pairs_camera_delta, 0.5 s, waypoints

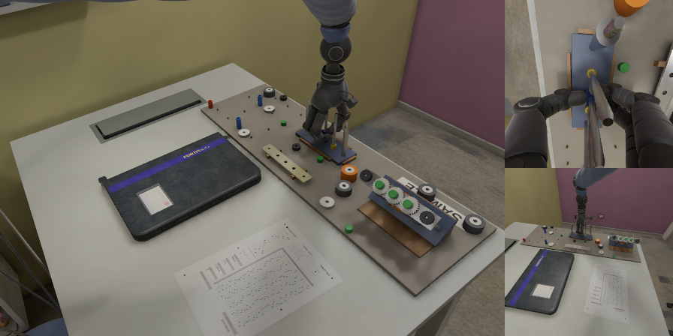R 215 -93 1103, 4 77 63, -83 37 -41, 2, tips 0 -15 158, 15 10 160, -15 10 160. Base. Camera 705, -7 -76 -65

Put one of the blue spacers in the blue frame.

position x=+0 y=+1 z=+1 rotation rx=+0.3 ry=+0.1 rz=-0.1 grip=+3 thumb thumb_x=+0 thumb_y=-3 thumb_z=+0 index index_x=+0 index_y=+5 index_z=+0 middle middle_x=+0 middle_y=+5 middle_z=+0
